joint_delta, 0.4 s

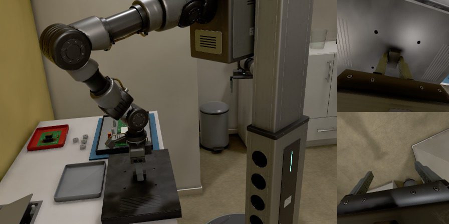R joints 11 10 27 86 20 -101 0, 425 -503 25, 0 0 -100, 74 68 0, 110. L joints 34 84 -116 127 -11 -42 -25, 109 449 46, 0 0 -100, 82 -57 0, 28. Torso joints 831. Base. Camera -702 972 645, 72 -59 -37, -65 -76 -6

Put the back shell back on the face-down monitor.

L504510503512490498503472 B500500500
